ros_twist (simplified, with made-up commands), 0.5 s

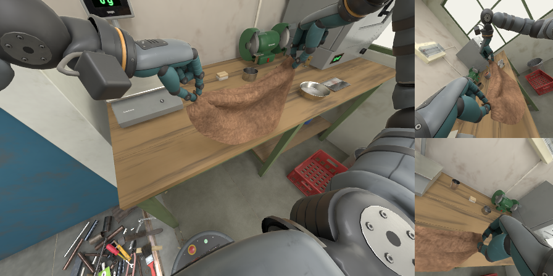R 380 -438 1096, 7 -2 -100, 94 -34 7, 0, tips 17 39 123, 16 57 124, 7 45 62, -10 43 56, -22 42 51. L 368 -127 1092, 12 -39 -91, -27 87 -41, 0, tips 15 -39 123, 16 -56 125, 6 -45 62, -10 -43 56, -22 -42 51. Camera 122 -36 1263, 56 -28 -78, -44 -90 0

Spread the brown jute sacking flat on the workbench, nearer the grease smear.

right_twist: {linear: {x: -0.003, y: -0.154, z: -0.086}, angular: {x: -0.03, y: -0.07, z: -0.07}}
right_gripper: {position: 0.000}
right_thumb: {thumb_x: 0.000, thumb_y: 0.000, thumb_z: 0.000}
right_index: {index_x: 0.000, index_y: 0.000, index_z: 0.000}
right_middle: {middle_x: 0.000, middle_y: 0.000, middle_z: 0.000}
right_ring: {ring_x: 0.000, ring_y: 0.000, ring_z: 0.000}
right_little: {little_x: 0.000, little_y: 0.000, little_z: 0.000}
left_twist: {linear: {x: -0.021, y: -0.154, z: -0.105}, angular: {x: -0.03, y: -0.01, z: -0.02}}
left_gripper: {position: 0.000}
left_thumb: {thumb_x: 0.000, thumb_y: 0.000, thumb_z: 0.000}
left_index: {index_x: 0.000, index_y: 0.000, index_z: 0.000}
left_middle: {middle_x: 0.000, middle_y: 0.000, middle_z: 0.000}
left_ring: {ring_x: 0.000, ring_y: 0.000, ring_z: 0.000}
left_little: {little_x: 0.000, little_y: 0.000, little_z: 0.000}
